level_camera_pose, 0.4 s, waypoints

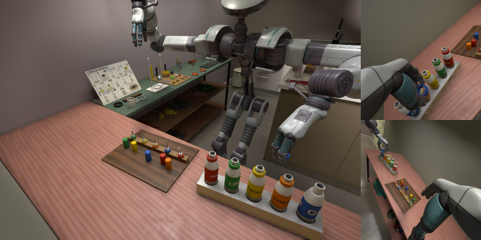R -228 160 1161, 0 100 0, -11 0 -99, 119, tips 21 -14 152, 30 130 154, 6 130 155. L 335 436 482, -1 100 1, 78 0 62, 32, tips 21 -32 153, 34 -84 154, 8 -84 154. Base. Camera 677, -2 52 85, 100 4 0
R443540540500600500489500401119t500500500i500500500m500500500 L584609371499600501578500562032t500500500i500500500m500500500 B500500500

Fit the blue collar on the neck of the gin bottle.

L598605346500600500564500577017t502489498i499506498m500505498
